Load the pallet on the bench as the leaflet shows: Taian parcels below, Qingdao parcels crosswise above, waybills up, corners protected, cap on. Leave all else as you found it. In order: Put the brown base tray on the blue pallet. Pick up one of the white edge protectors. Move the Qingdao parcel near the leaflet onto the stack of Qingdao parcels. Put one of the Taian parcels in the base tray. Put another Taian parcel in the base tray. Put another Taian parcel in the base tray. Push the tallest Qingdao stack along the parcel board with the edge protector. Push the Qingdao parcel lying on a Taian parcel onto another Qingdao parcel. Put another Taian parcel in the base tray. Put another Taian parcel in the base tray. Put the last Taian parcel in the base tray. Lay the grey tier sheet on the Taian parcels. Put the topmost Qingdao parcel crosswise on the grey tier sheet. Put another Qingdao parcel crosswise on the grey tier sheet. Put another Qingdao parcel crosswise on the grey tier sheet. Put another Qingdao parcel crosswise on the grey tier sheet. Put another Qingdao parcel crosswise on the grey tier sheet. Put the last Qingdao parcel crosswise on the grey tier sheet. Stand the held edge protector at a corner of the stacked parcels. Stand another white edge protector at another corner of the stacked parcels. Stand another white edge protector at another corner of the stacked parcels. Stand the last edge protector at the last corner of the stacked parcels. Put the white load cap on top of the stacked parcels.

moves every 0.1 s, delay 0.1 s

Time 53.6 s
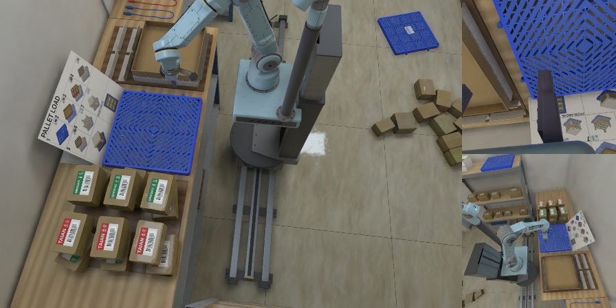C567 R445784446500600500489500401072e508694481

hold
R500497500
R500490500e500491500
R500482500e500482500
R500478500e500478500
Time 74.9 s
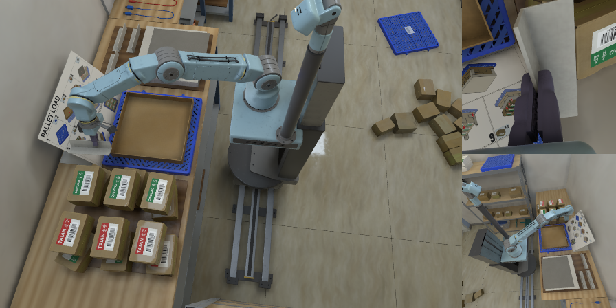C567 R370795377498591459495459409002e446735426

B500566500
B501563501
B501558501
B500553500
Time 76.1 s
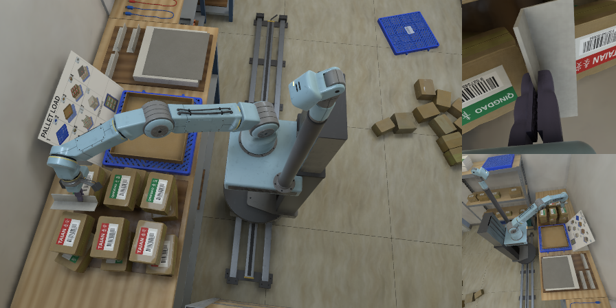C567 R365795330498591459495459409002e441735379

hold
hold
hold
R500507500
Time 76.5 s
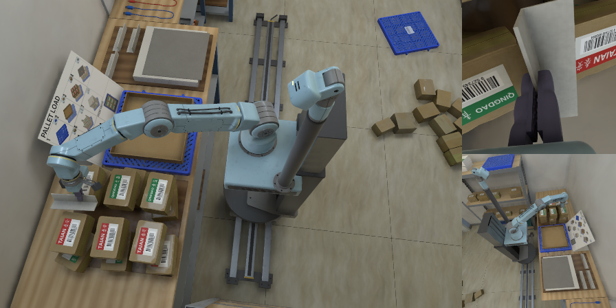C567 R365795330498591459495459409002e441735379

R499515500
R498519500500501500500
R499516501
R501509510
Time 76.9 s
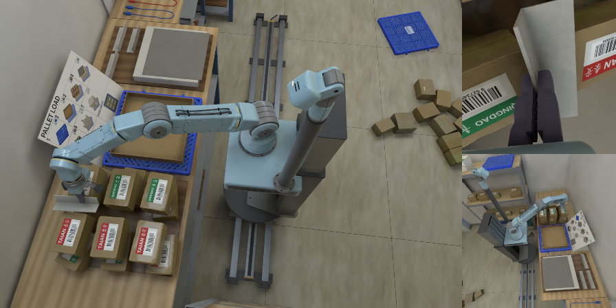C567 R364802330498591459494459409002e440737379

R501503521
R501500527
R501500527
R502500526
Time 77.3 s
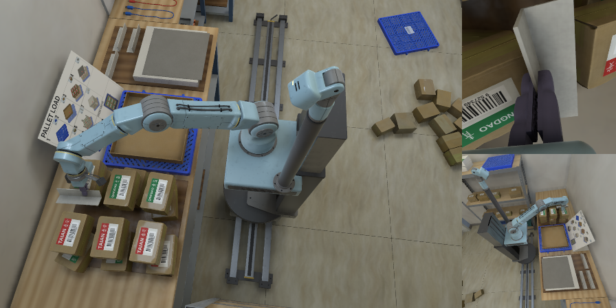C567 R365803338498591459494459409002e440734384

R502500526
R501500524
R501500522
R501500514
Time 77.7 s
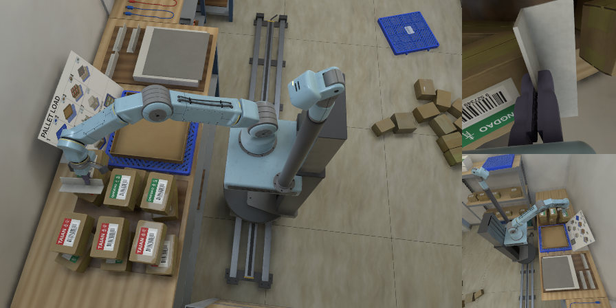C567 R366803349498591459494459409002e441730391

R501497507
R501487503501500499500
R503478509502500500500
R507484527504500500500
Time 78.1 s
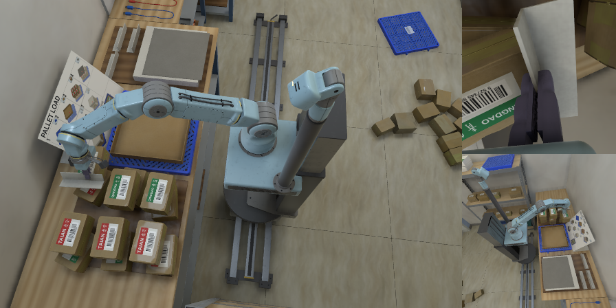C567 R366798353498592460494460408002e443726394

R512496547505500499500
R513503557506500499500
R514503558507500500500
R515503556507500500500
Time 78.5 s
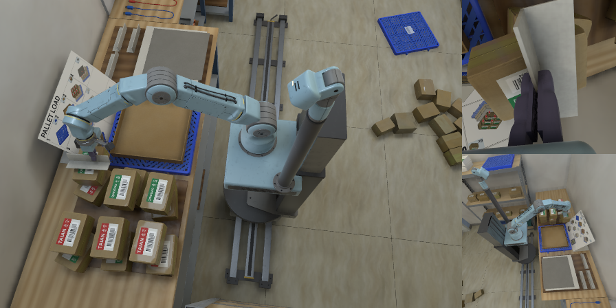C567 R371797373498595467494467406002e446720401

R514504556507500499500
R512504552506500499500
R510502541505500499500
R506501523
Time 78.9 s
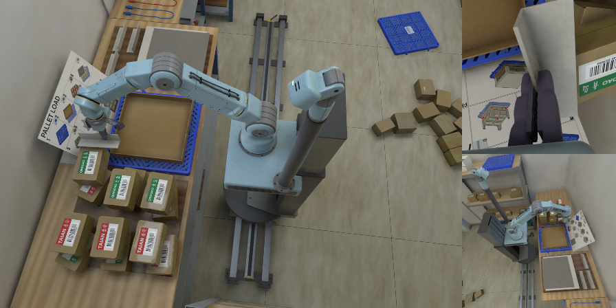C567 R377799396499597476494476403002e450714410

hold
hold
hold
R499513499511499500500
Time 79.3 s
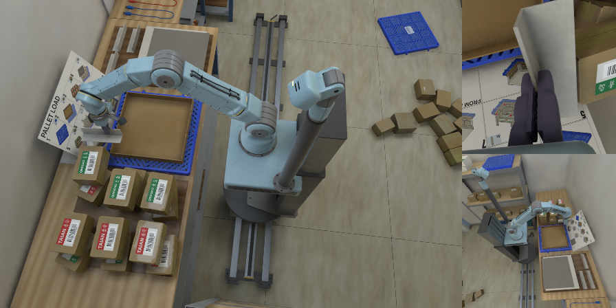C567 R378799400500598478494478403002e451713412

R497527498521499501500
R497539496517499501500
R499544499508499500500
R500538501502500500500
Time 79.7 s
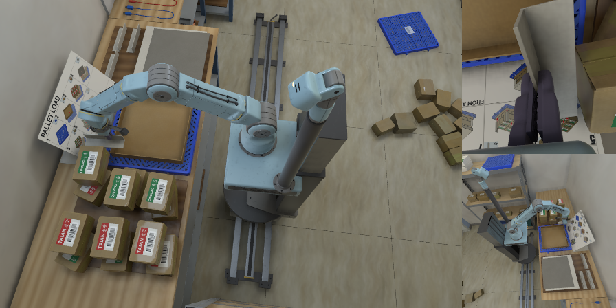C567 R377812399499600499495499400002e448717402

R500528500
R500513499
R500505499
R500501492
